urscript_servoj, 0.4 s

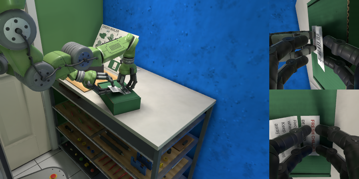R joints -17 16 68 11 41 -119 62, 576 -39 908, -2 0 -100, 100 -7 -2, 5, tips 18 -11 146, 18 9 146, -18 9 146, -18 -11 147. L joints -41 -51 61 86 -24 -44 51, 481 -32 935, 87 -29 -41, -39 12 -91, 21, tips 19 20 145, 18 -17 145, -18 -17 145, -18 23 146. Torso joints 719. Base. Camera 58 -890 1459, 49 72 -49, 85 -53 6
servoj([-0.3046, 0.2836, 1.1930, 0.1956, 0.7156, -2.0833, 1.0842]) # right
rq_move(246) # right
set_thumb([0.018, -0.011, 0.146]) # right
set_index([0.018, 0.009, 0.146]) # right
set_middle([-0.018, 0.009, 0.146]) # right
set_ring([-0.018, -0.011, 0.147]) # right
servoj([-0.7127, -0.8854, 1.0620, 1.5042, -0.4184, -0.7603, 0.8844]) # left
rq_move(213) # left
set_thumb([0.019, 0.020, 0.145]) # left
set_index([0.018, -0.017, 0.145]) # left
set_middle([-0.018, -0.017, 0.145]) # left
set_ring([-0.018, 0.023, 0.146]) # left
set_torso([0.719])
set_base([0.000, 0.000, 0.0000])

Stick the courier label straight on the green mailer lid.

servoj([-0.3031, 0.2911, 1.1660, 0.1918, 0.7109, -2.0710, 1.0761]) # right
rq_move(223) # right
set_index([0.018, 0.020, 0.150]) # right
set_middle([-0.018, 0.019, 0.150]) # right
servoj([-0.7100, -0.8830, 1.0644, 1.5006, -0.4123, -0.7605, 0.8786]) # left
rq_move(190) # left
set_thumb([0.019, 0.024, 0.146]) # left
set_index([0.018, -0.024, 0.146]) # left
set_middle([-0.018, -0.024, 0.146]) # left
set_ring([-0.018, 0.024, 0.147]) # left
